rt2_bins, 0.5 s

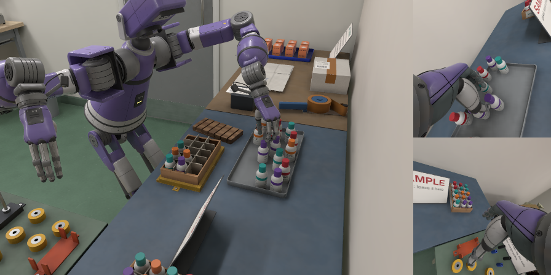R 330 -540 273, 0 0 -100, 86 -50 0, 96, tips 15 -12 123, 21 106 124, 4 106 125, -13 107 122. L 586 85 119, 0 0 -100, -91 42 0, 37, tips 14 -20 124, 24 -73 126, 6 -72 125, -10 -40 66. Base. Camera 1018 -839 741, -51 68 -53, 81 59 -2

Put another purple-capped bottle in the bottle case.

0 128 128 128 128 128 128 0 128 128 128 128 128 128 128 128 128 128 128 128 128 128 116 128 128 128 185 129 124 128 128 134 128 129 132 128 128 128 128 128 128 128
